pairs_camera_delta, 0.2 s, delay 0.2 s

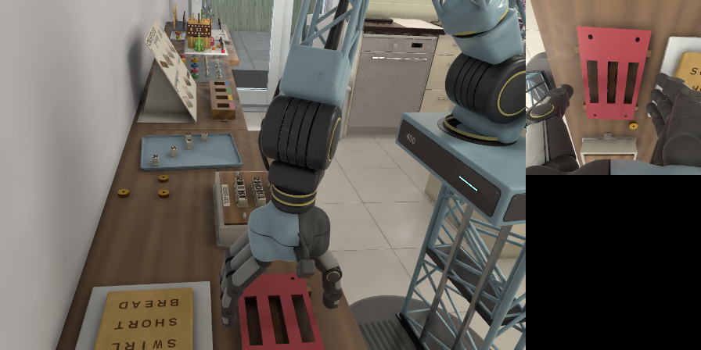R 25 190 650, -8 87 48, -99 -2 -14, 138, tips 0 -83 177, 30 77 178, 0 78 178, -30 77 178. Base. Camera 545, 7 -87 -48

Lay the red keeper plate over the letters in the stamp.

position x=+0 y=+14 z=+8 rotation rx=+0.0 ry=+0.0 rz=+0.0 grip=-7 thumb thumb_x=+0 thumb_y=+3 thumb_z=+1 index index_x=+0 index_y=-1 index_z=-1 middle middle_x=+0 middle_y=-3 middle_z=+0 ring ring_x=+0 ring_y=-1 ring_z=+0 | base forward=+0 left=+0 turn_left=+0.0
